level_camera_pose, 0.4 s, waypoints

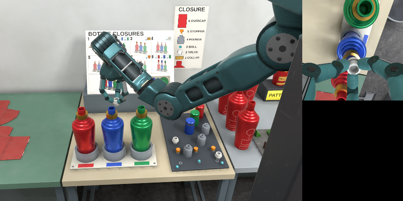R -115 560 885, 1 100 0, -21 0 -98, 15, tips 0 -14 151, 15 9 151, -13 8 152. Base. Camera 839, 1 54 84, 100 -2 0
R471640471501600500479500402015t500500500i500500500m500500500 B500500500

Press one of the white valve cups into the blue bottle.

R467641471500600500479500402030t500528482i464480468m537480468
